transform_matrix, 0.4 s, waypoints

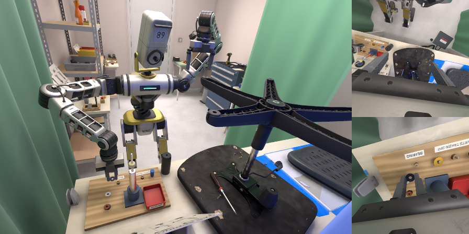R 439 -244 81, 1 0 -100, 1 100 0, 22. L 261 211 533, 0 0 -100, 0 100 0, 110. Base. Camera 1002 -207 707, -80 35 -49, 35 93 9
right matrix: -1.000 0.012 0.006 0.439 0.012 1.000 -0.004 -0.244 -0.006 -0.004 -1.000 0.081; gripper: 0.022
left matrix: -1.000 0.000 0.000 0.261 0.000 1.000 0.000 0.211 0.000 0.000 -1.000 0.533; gripper: 0.110
base: 0.000 0.000 0.000

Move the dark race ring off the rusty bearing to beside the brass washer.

right matrix: -1.000 0.017 -0.002 0.428 0.017 1.000 0.000 -0.151 0.002 0.000 -1.000 0.080; gripper: 0.000
left matrix: -1.000 0.000 0.000 0.260 0.000 1.000 -0.001 0.211 0.000 -0.001 -1.000 0.533
